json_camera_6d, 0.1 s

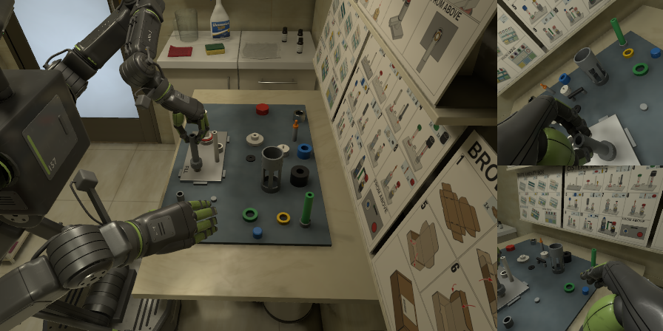R -135 99 627, -6 14 99, 95 -30 10, 96, tips 15 -12 123, 21 106 124, 4 106 125, -13 107 122, -28 104 102. L -152 -75 883, 0 74 67, -99 7 -8, 11, tips 15 -32 125, 24 -58 125, 6 -59 126, -10 -40 59, -21 -40 54. Base. Camera 674, 0 -74 -67
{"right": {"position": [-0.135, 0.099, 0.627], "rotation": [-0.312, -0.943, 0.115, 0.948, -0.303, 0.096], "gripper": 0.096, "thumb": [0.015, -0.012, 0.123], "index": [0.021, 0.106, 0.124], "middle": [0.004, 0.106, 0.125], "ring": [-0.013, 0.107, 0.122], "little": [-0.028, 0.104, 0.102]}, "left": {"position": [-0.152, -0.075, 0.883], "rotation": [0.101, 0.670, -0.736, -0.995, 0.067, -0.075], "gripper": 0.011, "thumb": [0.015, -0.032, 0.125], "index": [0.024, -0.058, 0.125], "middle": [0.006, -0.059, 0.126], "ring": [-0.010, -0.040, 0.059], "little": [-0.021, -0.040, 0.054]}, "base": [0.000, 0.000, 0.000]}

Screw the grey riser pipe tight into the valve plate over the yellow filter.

{"right": {"position": [-0.135, 0.100, 0.627], "rotation": [-0.312, -0.943, 0.115, 0.948, -0.302, 0.097], "gripper": 0.096, "thumb": [0.015, -0.012, 0.123], "index": [0.021, 0.106, 0.124], "middle": [0.004, 0.106, 0.125], "ring": [-0.013, 0.107, 0.122], "little": [-0.028, 0.104, 0.102]}, "left": {"position": [-0.153, -0.074, 0.884], "rotation": [-0.329, 0.633, -0.701, -0.944, -0.226, 0.239], "gripper": 0.000, "thumb": [0.013, -0.044, 0.121], "index": [0.023, -0.053, 0.124], "middle": [0.006, -0.054, 0.124], "ring": [-0.010, -0.041, 0.056], "little": [-0.021, -0.041, 0.052]}, "base": [0.000, 0.000, 0.000]}
